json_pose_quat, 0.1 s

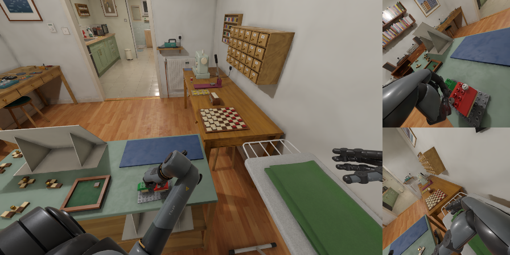R 506 -163 396, -2 88 -47, 96 -11 -25, 96, tips 17 -13 122, 29 106 124, 6 107 125, -18 107 121. L 377 352 93, 0 0 -100, 23 -97 0, 0, tips 17 -39 108, 24 -51 109, 6 -43 75, -13 -40 67. Camera 126 43 684, 69 39 -60, 49 -87 0
{"right": {"position": [0.506, -0.163, 0.396], "rotation": [0.415, -0.680, -0.523, -0.302], "gripper": 0.096, "thumb": [0.017, -0.013, 0.122], "index": [0.029, 0.106, 0.124], "middle": [0.006, 0.107, 0.125], "ring": [-0.018, 0.107, 0.121]}, "left": {"position": [0.377, 0.352, 0.093], "rotation": [0.002, -0.994, -0.114, 0.002], "gripper": 0.000, "thumb": [0.017, -0.039, 0.108], "index": [0.024, -0.051, 0.109], "middle": [0.006, -0.043, 0.075], "ring": [-0.013, -0.040, 0.067]}}

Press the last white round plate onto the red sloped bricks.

{"left": {"position": [0.375, 0.354, 0.089], "thumb": [0.018, -0.041, 0.107], "index": [0.024, -0.048, 0.108], "middle": [0.006, -0.043, 0.073], "ring": [-0.013, -0.040, 0.065]}}
